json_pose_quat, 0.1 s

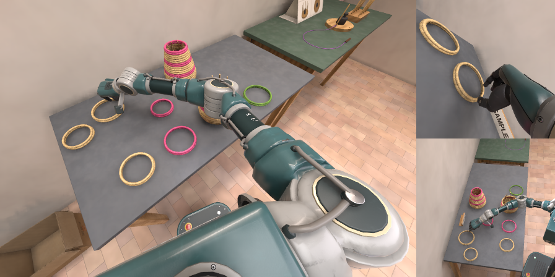R 712 193 71, 42 15 -90, 40 85 33, 17, tips 15 25 124, 15 69 126, 6 44 74, -10 40 66, -21 39 59. Base. Camera 117 -25 534, 47 -19 -86, -38 -93 0
{"arm": {"position": [0.712, 0.193, 0.071], "rotation": [0.189, 0.239, 0.944, 0.127], "gripper": 0.017, "thumb": [0.015, 0.025, 0.124], "index": [0.015, 0.069, 0.126], "middle": [0.006, 0.044, 0.074], "ring": [-0.010, 0.040, 0.066], "little": [-0.021, 0.039, 0.059]}, "base": [0.000, 0.000, 0.000]}

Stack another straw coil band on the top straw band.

{"arm": {"position": [0.713, 0.192, 0.063], "rotation": [0.192, 0.242, 0.942, 0.129], "gripper": 0.016, "thumb": [0.014, 0.024, 0.124], "middle": [0.007, 0.044, 0.073]}}
